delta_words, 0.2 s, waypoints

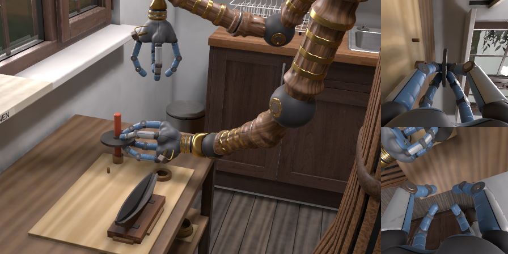R -90 559 1606, -1 100 -1, -15 1 99, 59, tips 0 -40 179, 40 0 178, 0 39 179, -39 0 178. L -167 727 1421, -98 6 19, -18 -71 -69, 18, tips 0 20 179, 17 0 180, 0 -18 179, -18 0 180. Base. Camera 821, 2 43 90, 100 -5 0

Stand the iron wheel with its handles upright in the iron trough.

R right 2 up 1 away 4 tipaway 1t500500500i500500500m500500500r500500500 L left 1 down 1 near 1 tipaway 0 close 4t500498499i496500498m500502499r505500498 B500500500
